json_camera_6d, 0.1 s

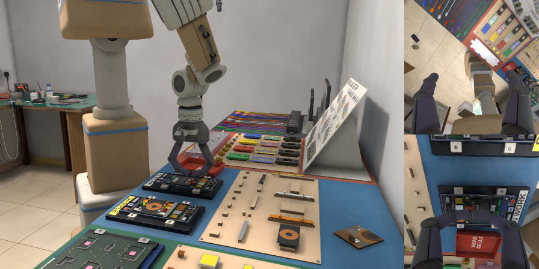R -28 106 808, 0 97 26, -94 -9 33, 6, tips 0 -11 130, 0 11 130. L 29 -464 1196, 0 97 26, 42 23 -88, 126, tips 0 75 146, 0 -74 147. Base. Camera 1145, 0 -97 -26
{"right": {"position": [-0.028, 0.106, 0.808], "rotation": [-0.339, 0.241, -0.909, -0.941, -0.088, 0.328], "gripper": 0.006, "thumb": [0.000, -0.011, 0.130], "index": [0.000, 0.011, 0.130]}, "left": {"position": [0.029, -0.464, 1.196], "rotation": [0.906, -0.107, 0.409, 0.422, 0.234, -0.876], "gripper": 0.126, "thumb": [0.000, 0.075, 0.146], "index": [0.000, -0.074, 0.147]}, "base": [0.000, 0.000, 0.000]}

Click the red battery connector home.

{"right": {"position": [-0.027, 0.106, 0.808], "rotation": [-0.459, 0.228, -0.859, -0.888, -0.120, 0.443], "gripper": 0.000, "thumb": [0.000, -0.007, 0.130], "index": [0.000, 0.006, 0.130]}, "left": {"position": [0.029, -0.464, 1.196], "rotation": [0.906, -0.108, 0.408, 0.422, 0.233, -0.876], "gripper": 0.126, "thumb": [0.000, 0.075, 0.146], "index": [0.000, -0.074, 0.147]}, "base": [0.000, 0.000, 0.000]}
